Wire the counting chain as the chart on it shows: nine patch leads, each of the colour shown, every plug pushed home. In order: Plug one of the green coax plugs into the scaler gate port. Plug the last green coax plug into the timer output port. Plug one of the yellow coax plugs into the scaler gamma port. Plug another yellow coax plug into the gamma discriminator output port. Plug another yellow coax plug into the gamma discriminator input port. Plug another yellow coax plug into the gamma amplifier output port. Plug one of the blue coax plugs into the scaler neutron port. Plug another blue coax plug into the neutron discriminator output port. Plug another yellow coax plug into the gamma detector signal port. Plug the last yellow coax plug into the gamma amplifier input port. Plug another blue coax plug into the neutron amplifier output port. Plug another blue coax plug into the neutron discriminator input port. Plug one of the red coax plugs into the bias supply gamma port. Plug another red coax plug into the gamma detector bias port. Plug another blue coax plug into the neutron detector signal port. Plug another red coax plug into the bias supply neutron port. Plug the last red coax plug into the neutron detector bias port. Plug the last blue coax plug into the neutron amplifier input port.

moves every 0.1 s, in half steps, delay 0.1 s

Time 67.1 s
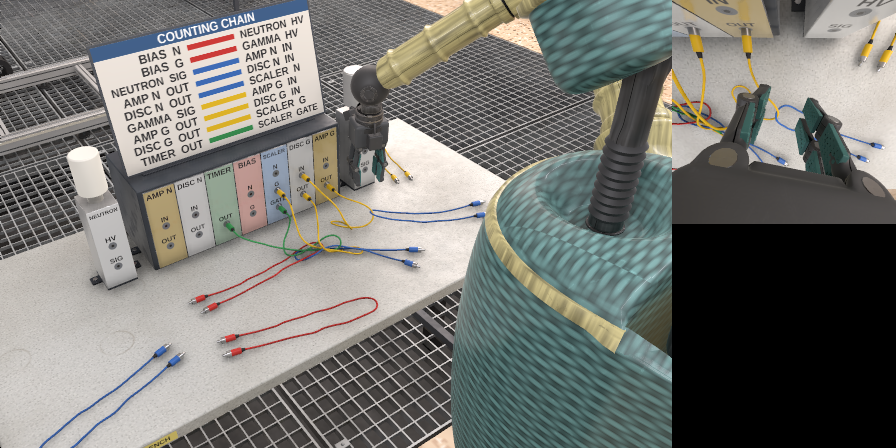C536 R519710592497600507597501525045e616583564

R610514509500594498500e545466478
R608514511498594498500e539466477
R608514511498592498500e535470477
R609516513500590498500e537472477
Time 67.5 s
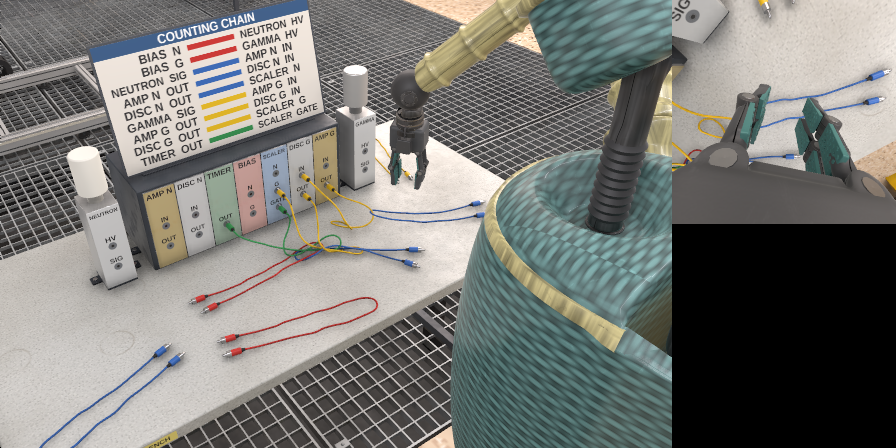C536 R544714594502600507590501456045e627576559

R607514514500584498500e537476479
R601516514500570498500e534484484
R587518512500552498500e532492490
R567522511500532498500
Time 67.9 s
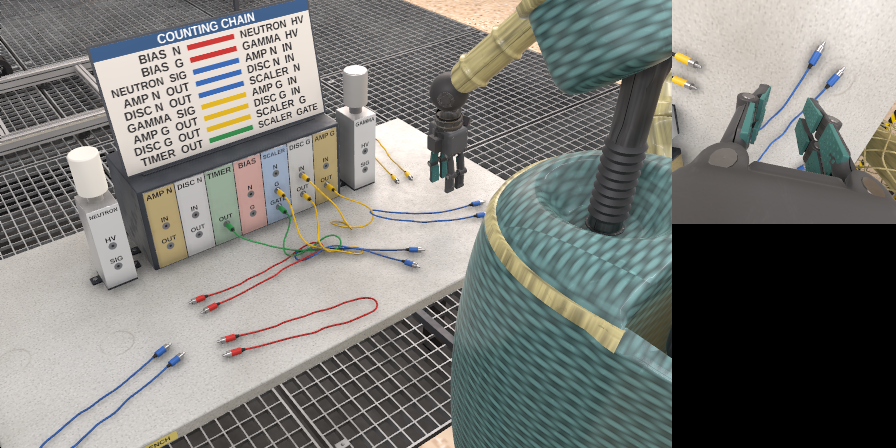C536 R567717596505600504548501412045e636571555

R545522508500516498500
R522516503500506498500
R506510499
R500504498
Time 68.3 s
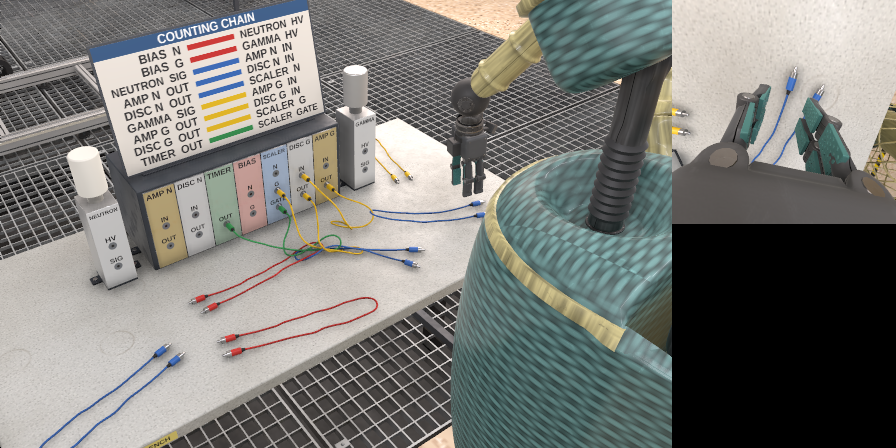C536 R578722597506600503533500406045e640572554

hold
hold
hold
hold
R501520496500500500478
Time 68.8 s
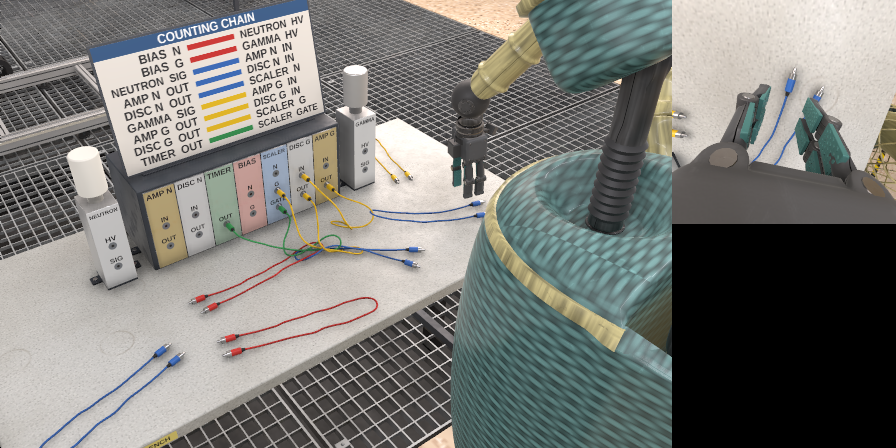C536 R578722597507600503533500406045e639572554

R501542494e486522516
R501552496e481528522
R500550498e479526521
R500534498e482518514
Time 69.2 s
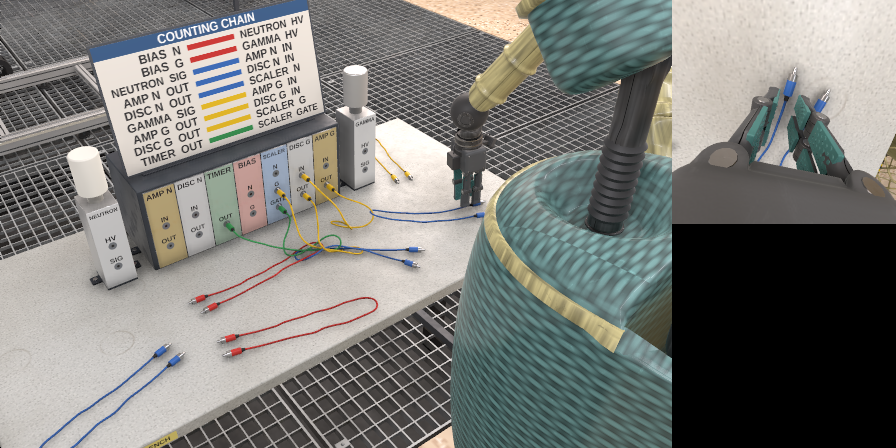C536 R578731597507600502533500406023e636576558

R500518498
R500506498
hold
hold
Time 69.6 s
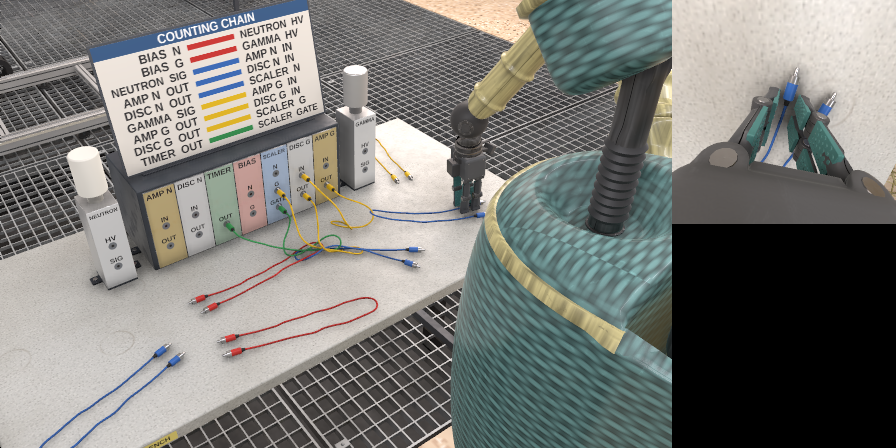C536 R579735596506600503533501406023e633578560

R500504500500500500490
R500504500500500500490
R500504500500500500490
R500502500500500498493
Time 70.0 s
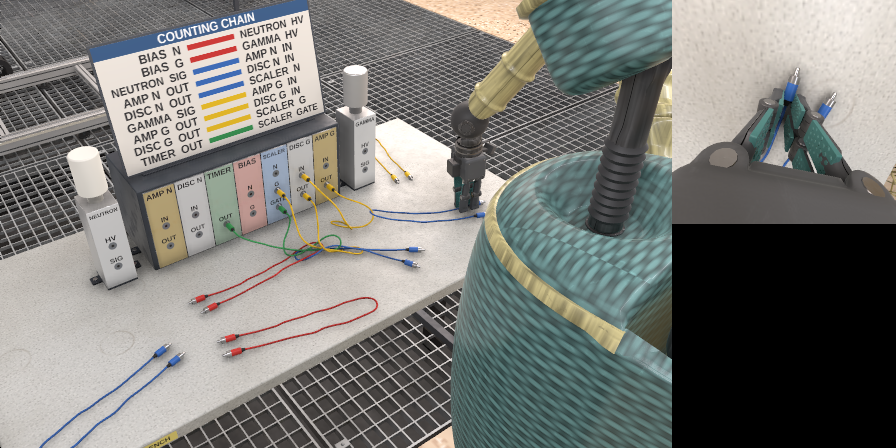C536 R579735596506600502533500406013e634579560

hold
hold
hold
hold
R500502500500500500500
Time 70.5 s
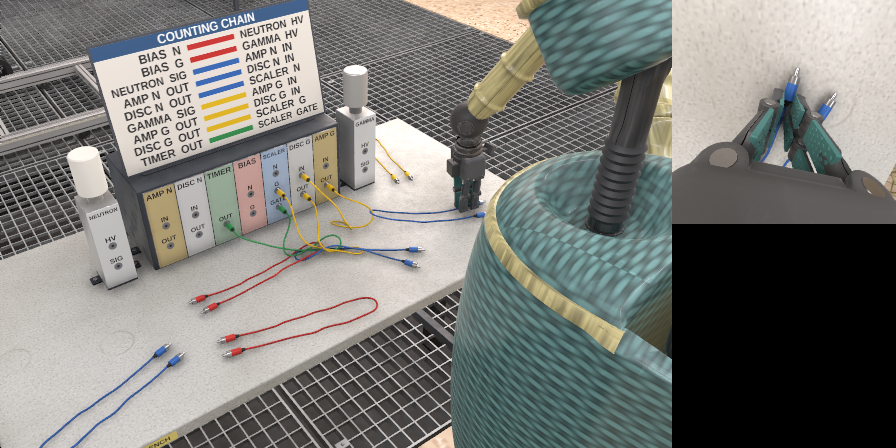C536 R578735596506600503533500406012e633578560

hold
hold
R500486498
R494470497500498500500
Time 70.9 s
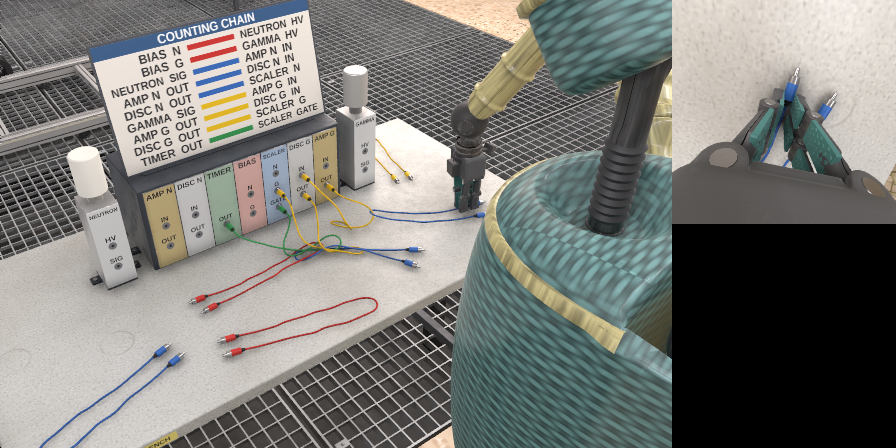C536 R578735596506600502533500406012e634579560

R468442486500486500500e507470481
R437422471500472500500e499464478
R409426457500456498500e478468481
R388440451500442498500e463482491
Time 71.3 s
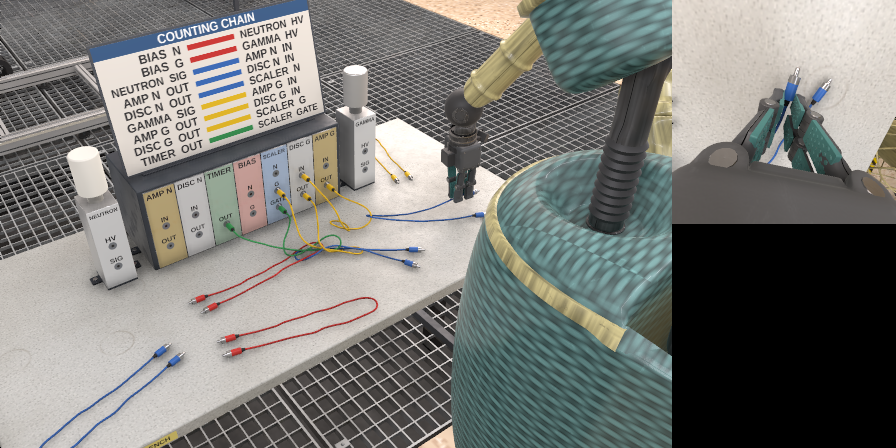C536 R572724594505600503543501410012e634572556

R380454449500432500500e454492500
R379460451500428502500e453500504
R379464451498426502500e453508508
R379468451498424502500e450514511
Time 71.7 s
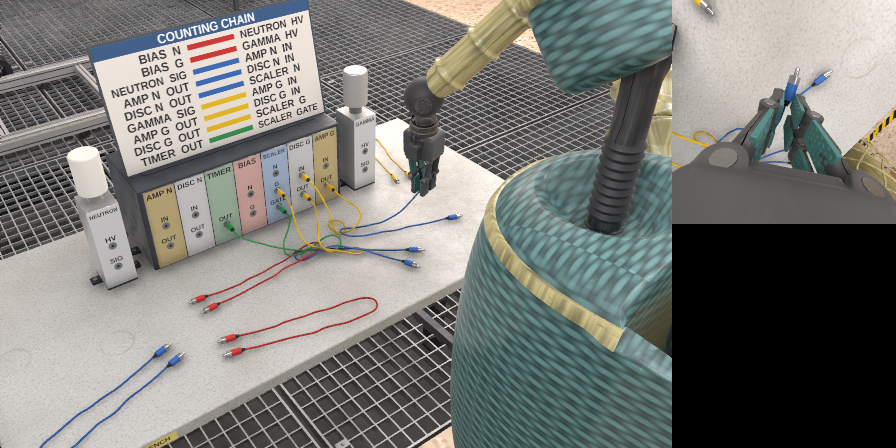C536 R546713584504600507581501441012e624569555

R379472453500424502500e446516511
R379474455500424502500e440518512
R377474455498426502500e434522511
R373476457500428502500e428526510
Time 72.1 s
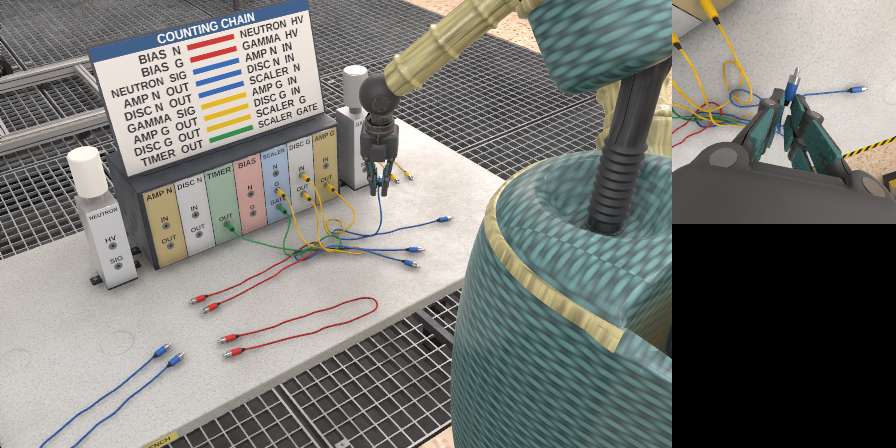C536 R519706574501600508600500495012e611572557

R376482461500436502500e424530508
R379484468500444502500e423530504
R392488479500456502500e429530503
R408494494500468502500
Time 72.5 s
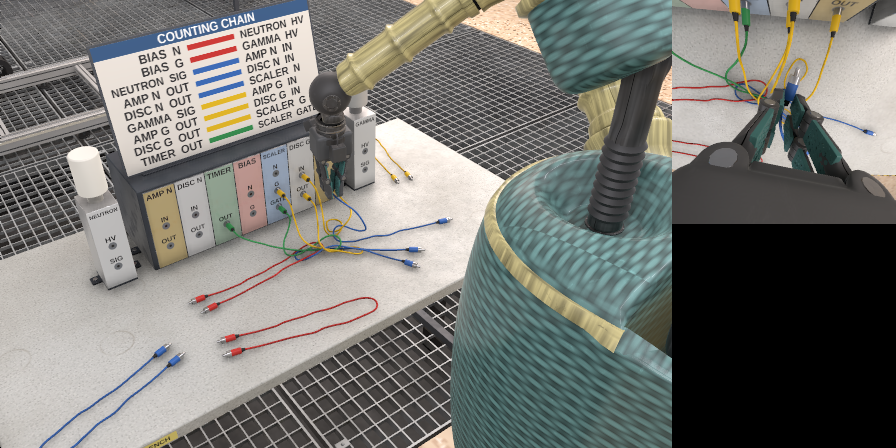C536 R492702566497600507590500543012e594578558

R432500509500480502500
R455504518500490502500
R478504517
R490500511
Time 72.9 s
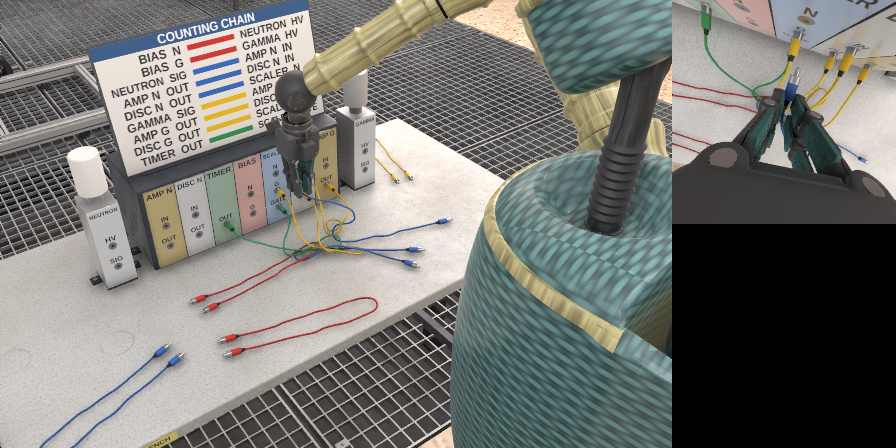C536 R476701567496600506582500558012e582583559

R495500505
R498500502
hold
hold
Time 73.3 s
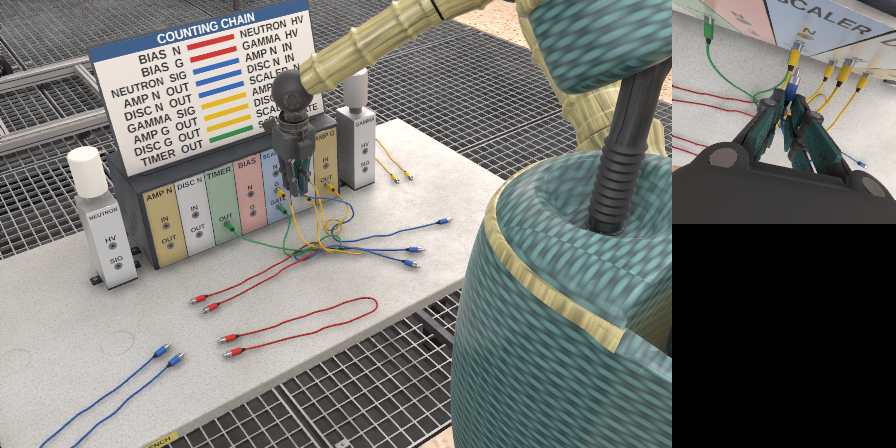C536 R475702569495600506582500558012e581584559

hold
hold
R486500514e491512505
R472500527e483520506
R476502525e483518504
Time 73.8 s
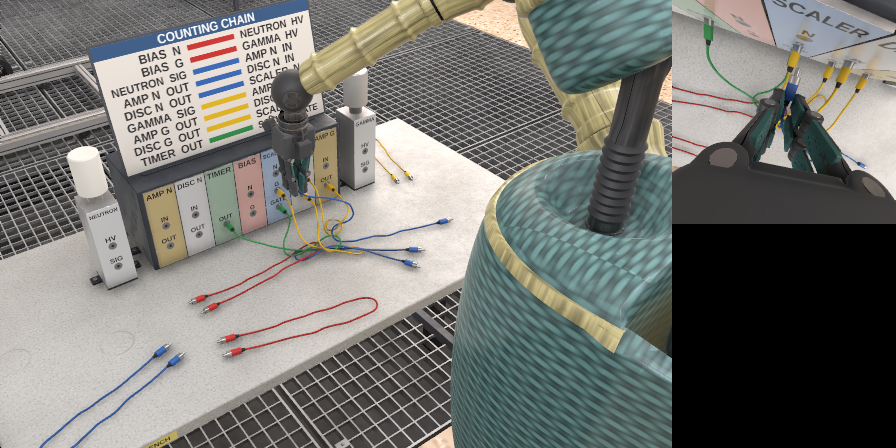C536 R474701570495600506582500558012e581585559

R486500516
R493496509
R493498507
R490500511
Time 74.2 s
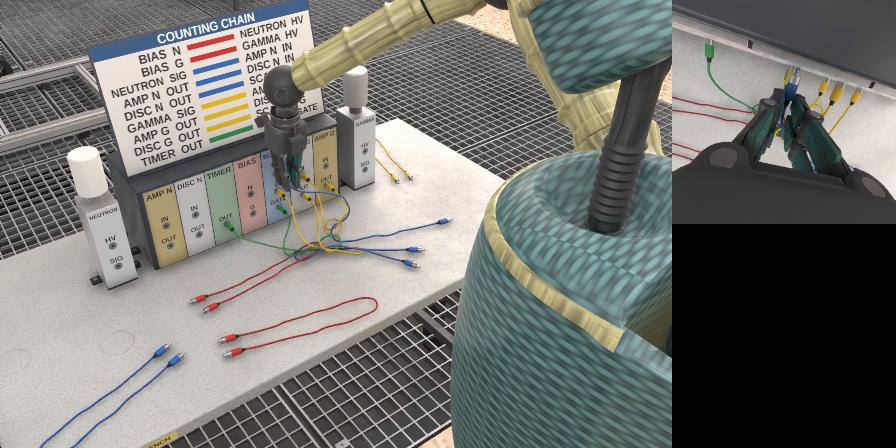C536 R470702574496600506582500558012e578588560

R490498513
R490498513
R490498515
R490500513
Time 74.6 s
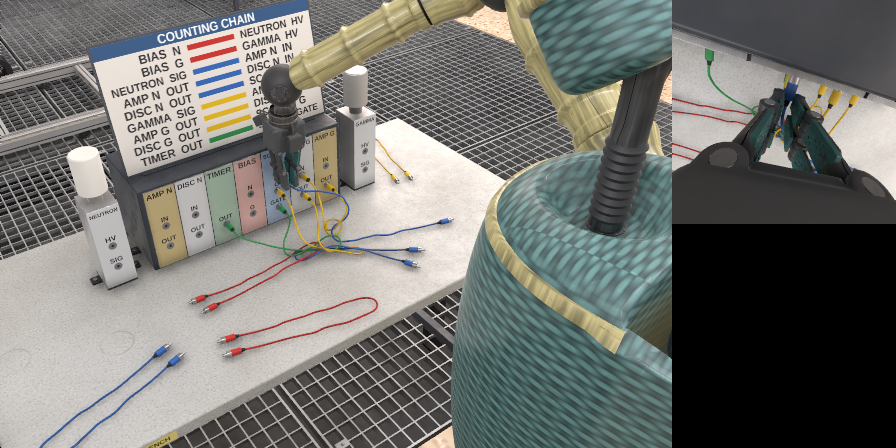C536 R469701576496600505582500558012e577589560

hold
R496498503
R498498502
R500498500
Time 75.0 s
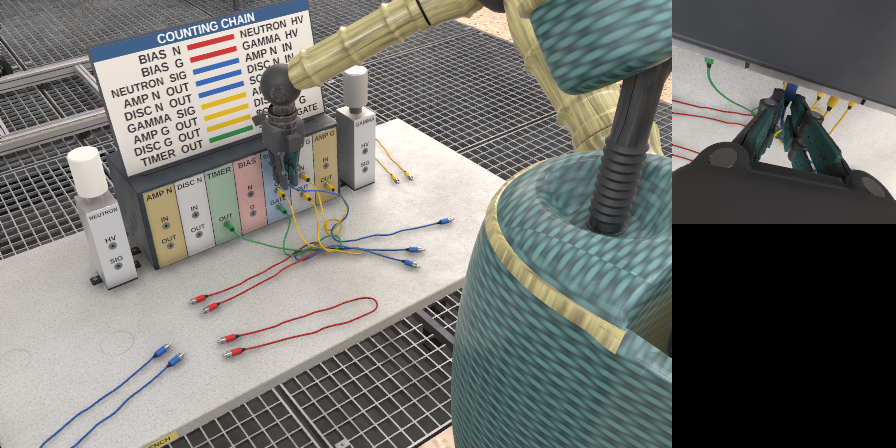C536 R469702576496600505582500558012e577589560

hold
hold
R498498500500500500510
R498498500500500500509
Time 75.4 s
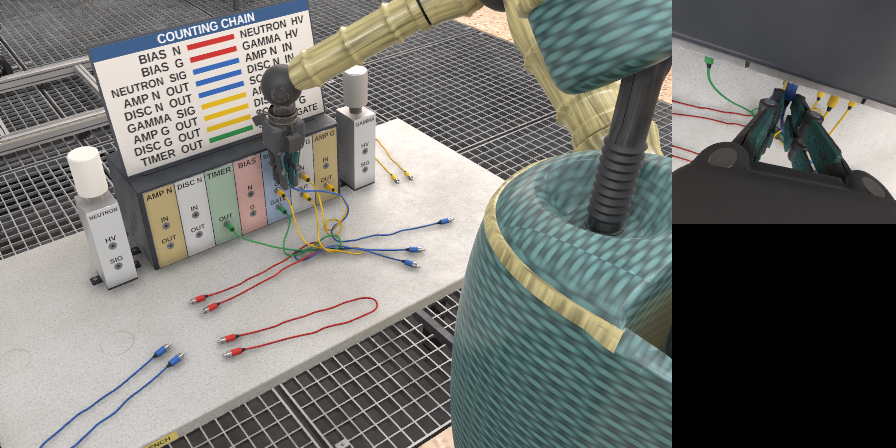C536 R469702576496600505582500558012e577588560

R500498500
hold
R500496498502500500506
R500494498
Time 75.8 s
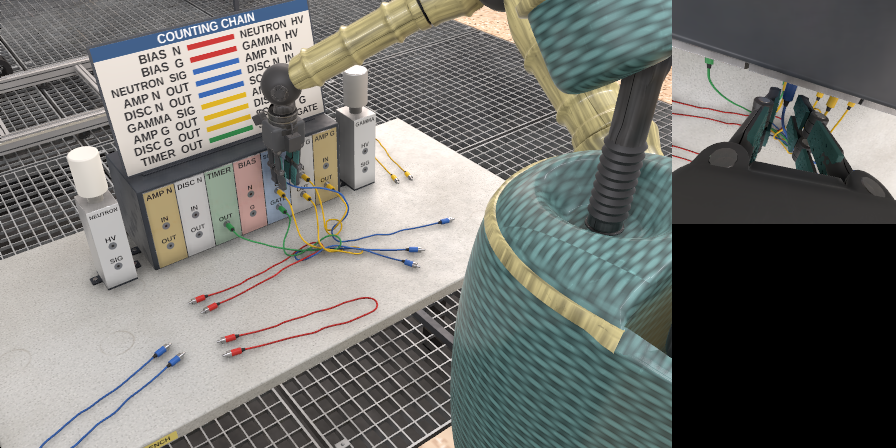C536 R469701577496600506582500558021e577588560

R500488498500500500500
R500482498e510498503
R500476498500500500518
R503472496
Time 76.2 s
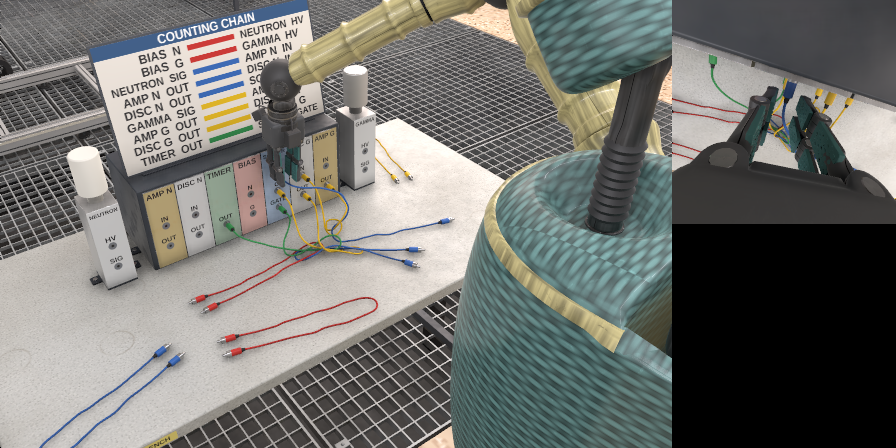C536 R469698576496600506582500558030e578587560

R503464496
R503458496
R505462495
R512472489
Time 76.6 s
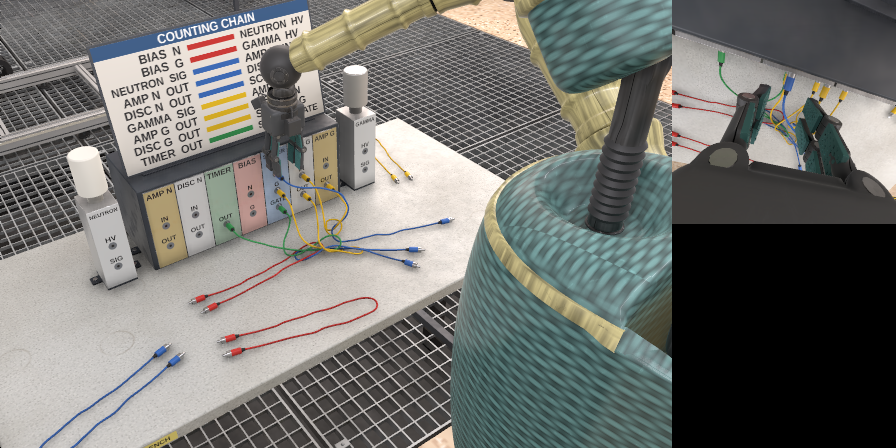C536 R469690576495600506582500558045e580583558

R536490489500510500500e534486501
R574510488500524500500e558480504
R604528492500542500500e568472501
R613536499500560500500e567466495
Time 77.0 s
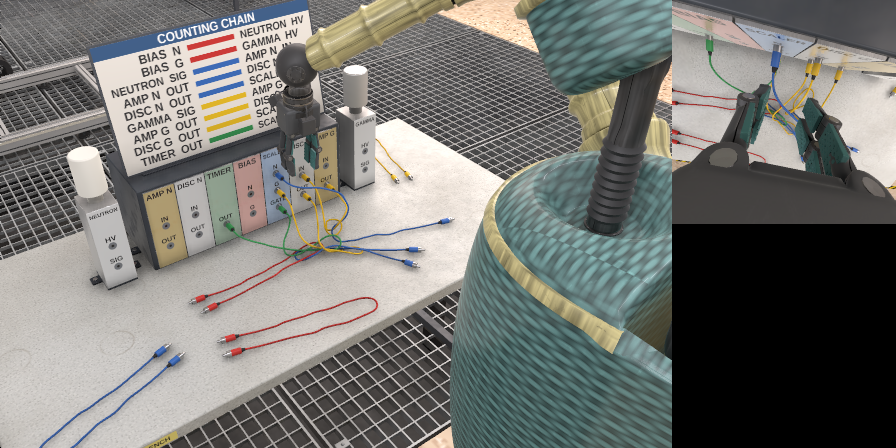C536 R481690573496600507588500547045e588579558

R613542503498570500500e560468492
R608540505498576498500e550470489
R606538508500580498500e542470486
R604538510500580498500e535470482
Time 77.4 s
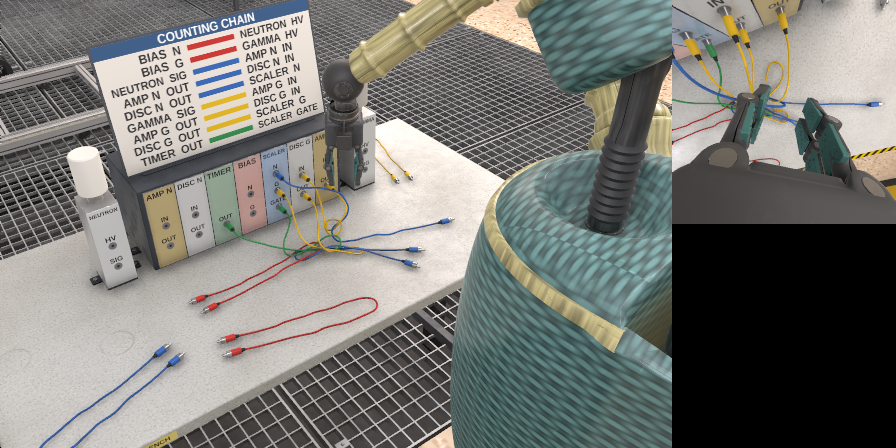C536 R506699573499600507600501494045e601572556

R604538510500580498500e531472482
R603538512500580498500e528476484
R603540514500578498500e526478485
R605542514500574498500e524482489
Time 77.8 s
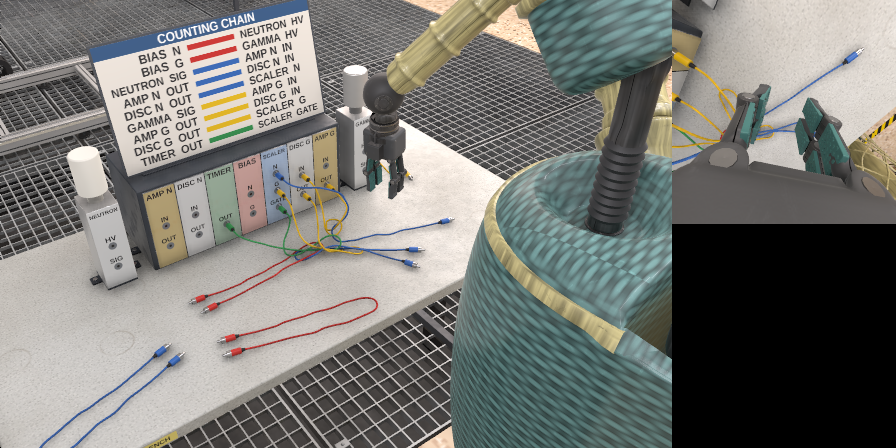C536 R529708575504600506578501438045e609566552

R601542514500564498500
R591538512500552500500
R573536510500536500500e516500500
R554534507500520498500e509508507
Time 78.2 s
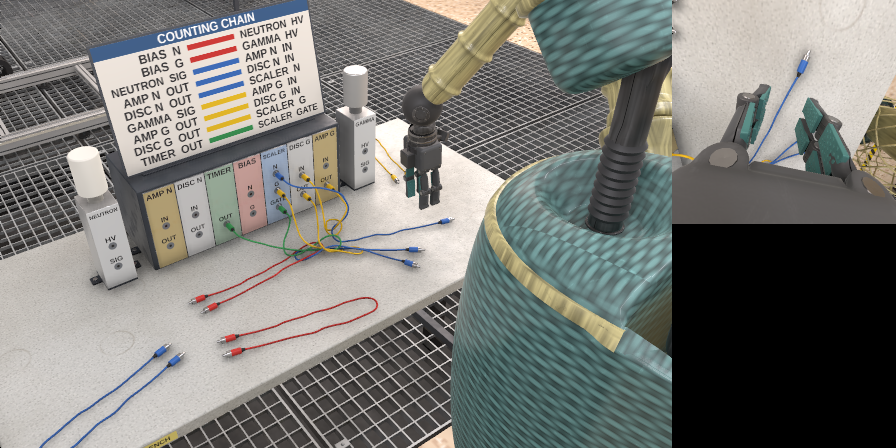C536 R550717578505600503543501410045e614563550

R534528505500510498500
R514518502
R502508500
hold
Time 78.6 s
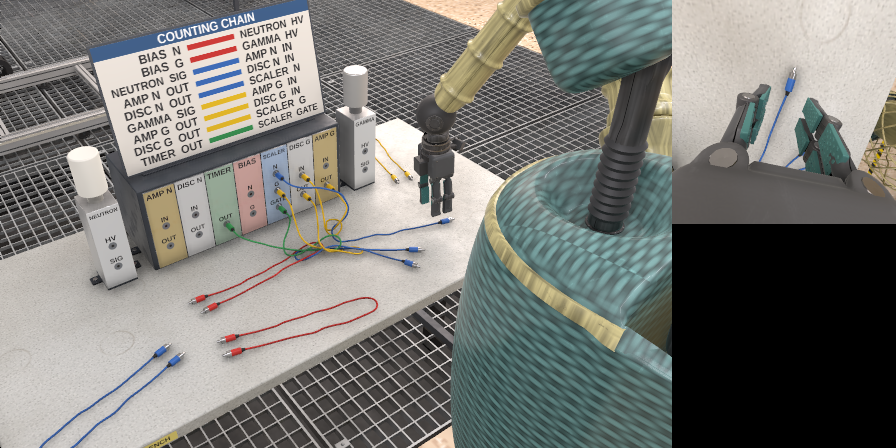C536 R556722579506600503536501407045e616565552

hold
hold
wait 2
R501520496500502500478
R503542494
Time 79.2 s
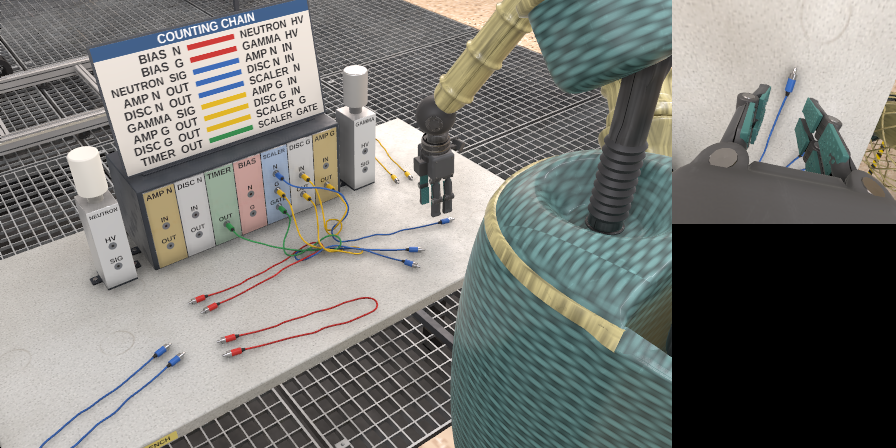C536 R556722579506600503537501407045e615565552

R500552498e467528518
R498550498e471530518
R500534498
R500518500
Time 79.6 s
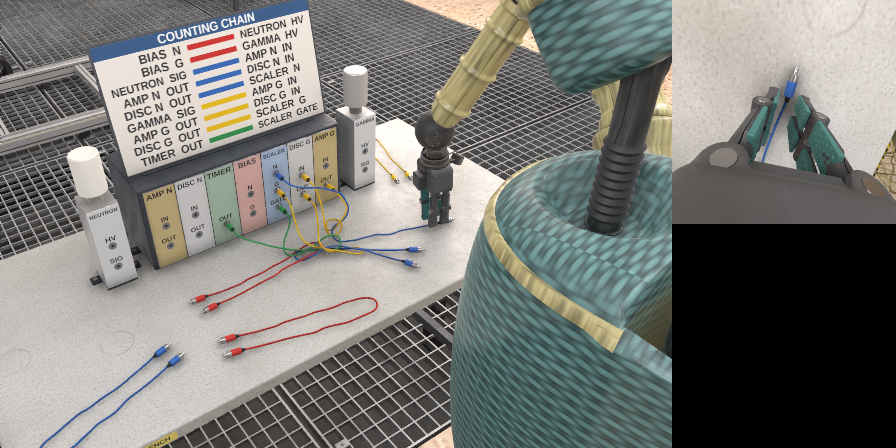C536 R557733578506600503536500407023e608570555

hold
R500504498500500500490
R500504500500500500484
hold
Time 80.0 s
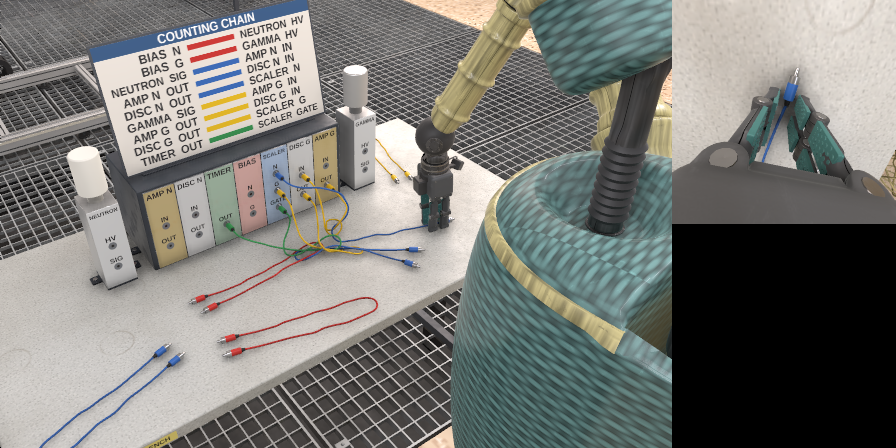C536 R557735578506600503536500407021e607572556

hold
hold
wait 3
R498488500
R495470495
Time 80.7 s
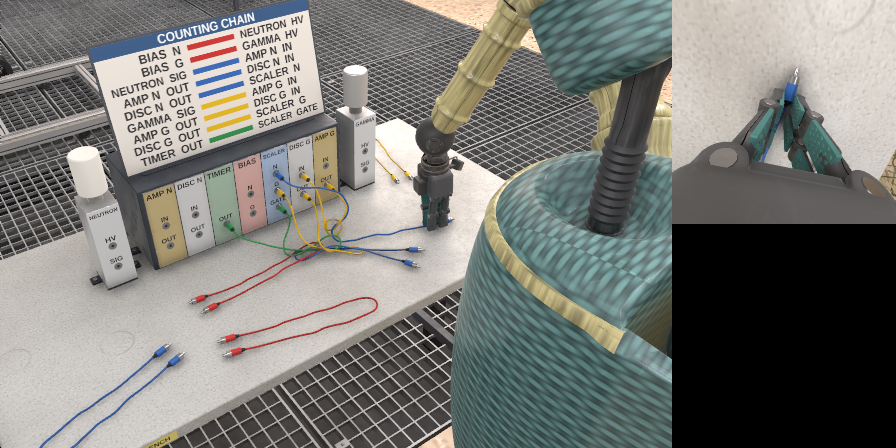C536 R557735578506600503536500407012e607572556

R473446476500492500500e513468480
R447428457500480500500e506462473
R422430437500468498500e482464469
R401444426500460498500e461474473
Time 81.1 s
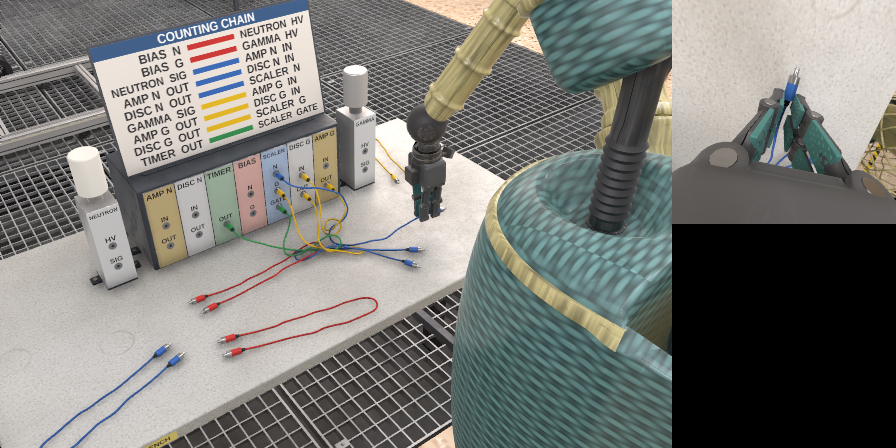C536 R549723572506600504545501411012e608565552

R389458422498452500500e448486479
R387466424498448502500e445496487
R387472426498444502500e443504492
R385476428500442502500e440512496
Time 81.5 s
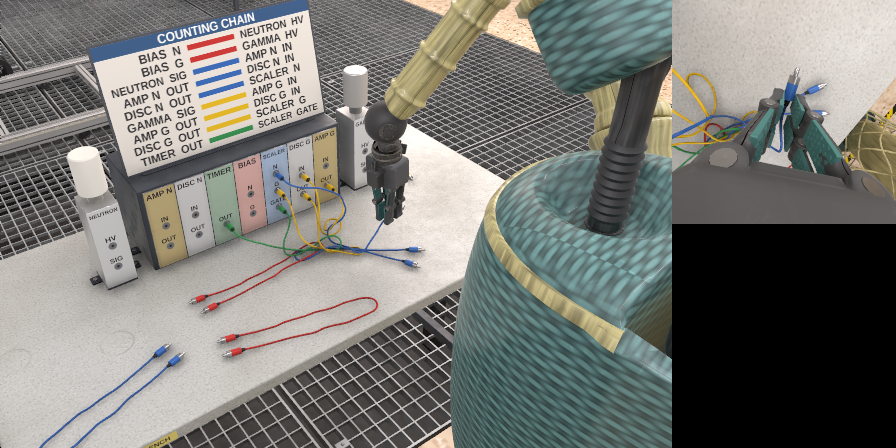C536 R524713556505600506575501433012e597561546

R380480429500440500500e436520497
R380484435498440500500e434526499
R379490439498438502500e429532501
R377494443498438502500e427538502
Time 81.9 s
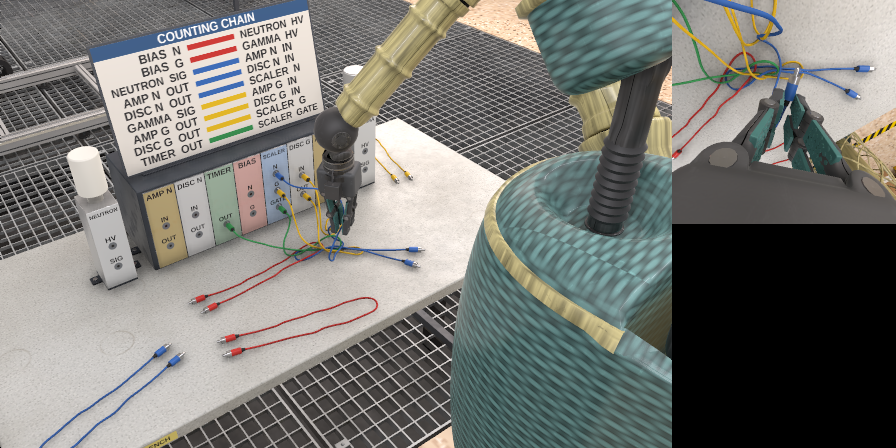C536 R498709542502600507596500473012e582564545

R372498448500440502500e421548501
R369504456500442502500e419554501
R366512464498444502500e415562499
R366520476498448502500e416570497
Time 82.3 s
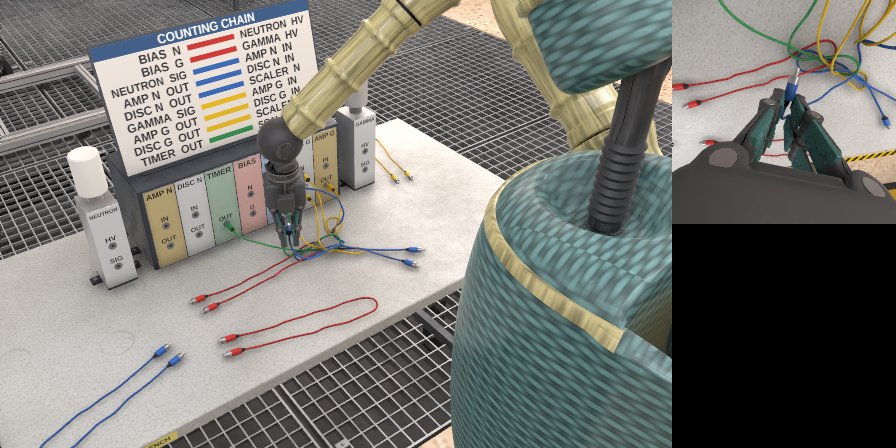C536 R469709532499600507598499519012e564574545

R372528493500454502500e420578497
R382534508499460504500e428580498
R404538523499470504500e441574500
R425538532501478504500e453568502
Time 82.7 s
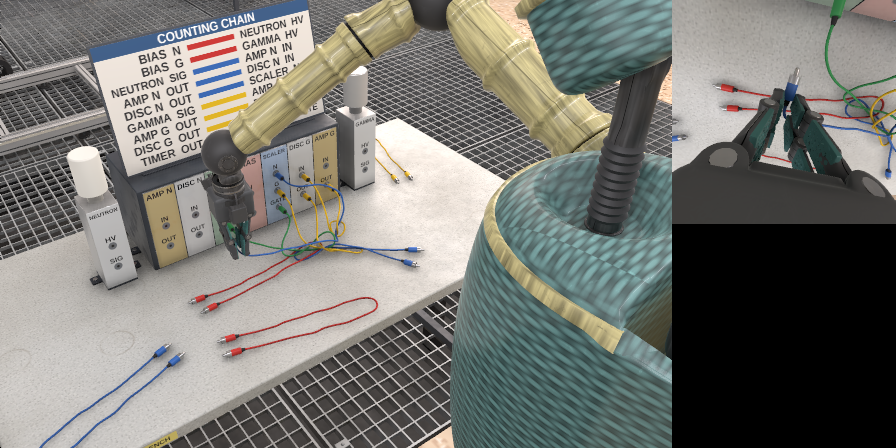C536 R442716531497600505587500550012e546591545

R449534535502486502500e471554504
R468526530
R483516522502498502500
R492506511
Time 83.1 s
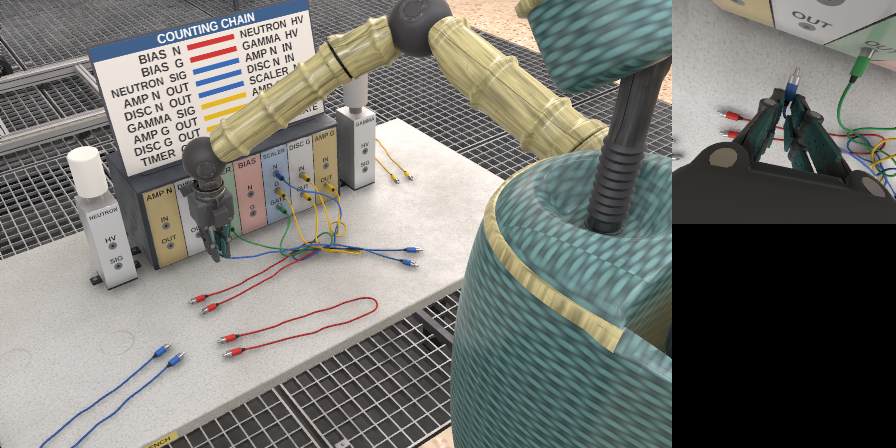C536 R432722538496600506582500557012e538603545

R497502504
hold
hold
hold
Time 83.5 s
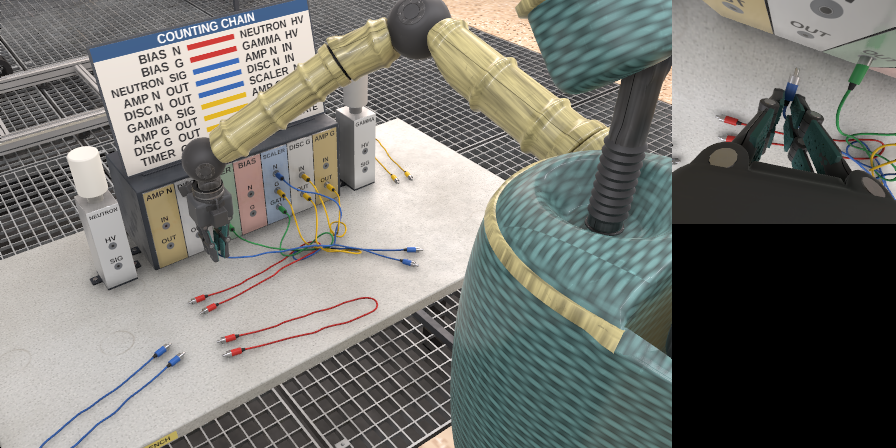C536 R432723539496600506582500558012e537604545

hold
R484500516
R470500530
R474502527
R486500516
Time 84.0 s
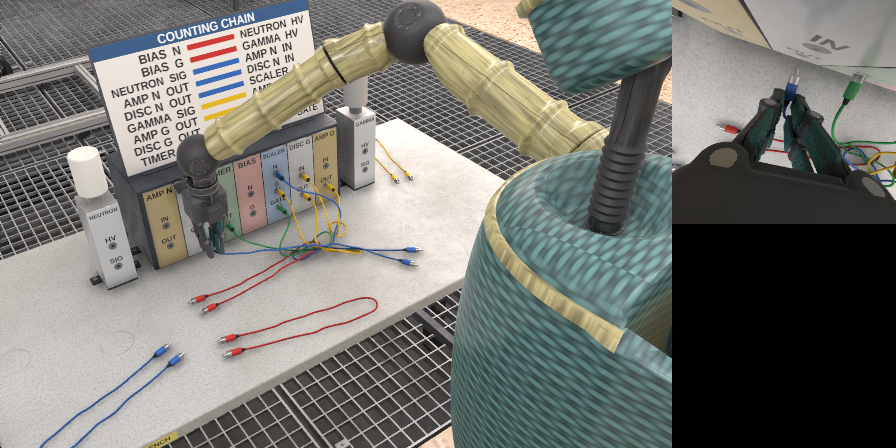C536 R428723543496600506582500558012e536607545

R491498509e499512504
R493498509
R490500511
R490500513
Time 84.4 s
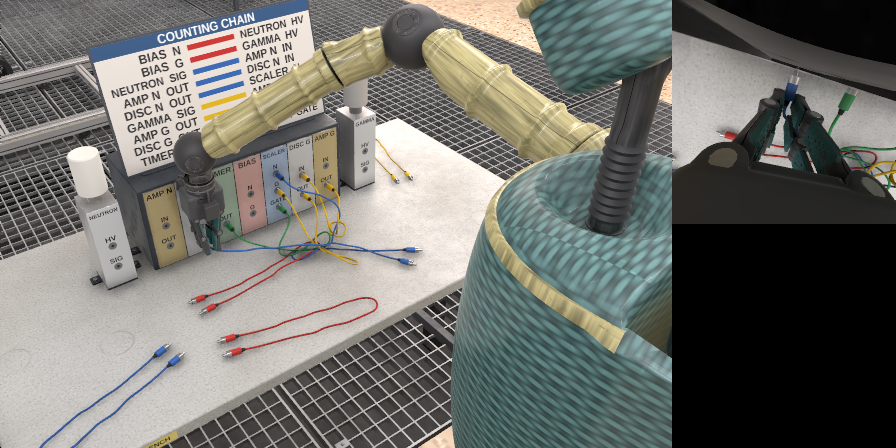C536 R426723545496600506582500557012e535609545

R490498513
R488498515
hold
hold
